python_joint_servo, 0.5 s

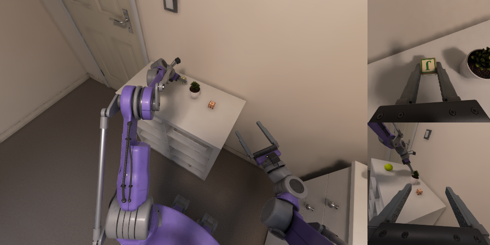R joints 5 7 148 92 54 65, 417 -22 998, 65 76 -7, 74 -60 31, 80. L joints 29 49 112 39 57 121, 673 450 833, 63 -19 -75, -29 -96 0, 33. Torso joints 277. Camera 17 36 1539, 45 28 -85, 53 -85 0
right.servo_j([0.083, 0.130, 2.583, 1.602, 0.942, 1.128])
right.gripper.move(0.080)
left.servo_j([0.512, 0.853, 1.959, 0.682, 0.992, 2.104])
left.gripper.move(0.033)
torso.move(0.277)

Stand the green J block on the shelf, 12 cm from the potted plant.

right.servo_j([0.082, 0.129, 2.582, 1.602, 0.941, 1.128])
left.servo_j([0.532, 0.822, 2.053, 0.661, 0.980, 2.141])
left.gripper.move(0.023)
